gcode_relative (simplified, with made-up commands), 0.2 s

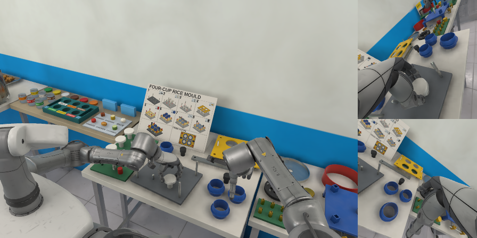R 592 -330 189, 0 0 -100, 100 0 0, 104, tips 9 -10 133, 25 112 135, 7 113 135, -11 113 131. L 597 -44 70, 0 0 -100, -82 58 0, 47, tips 13 -18 134, 26 -81 135, 5 -82 135, -11 -47 60. Base. Camera -129 -496 893, 74 43 -52, 51 -86 3

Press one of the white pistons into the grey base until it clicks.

T1 G91 G1 X-0.3 Y0.1 Z0.2
T2 G91 G1 X-0.7 Y-0.5 Z1.3 A0.0 B0.0 C0.0 S32.2
T2 M100 (thumb) -2.5 12.2 9.0
T2 M100 (index) 1.0 -7.0 3.9
T2 M100 (middle) 0.0 -7.3 4.3
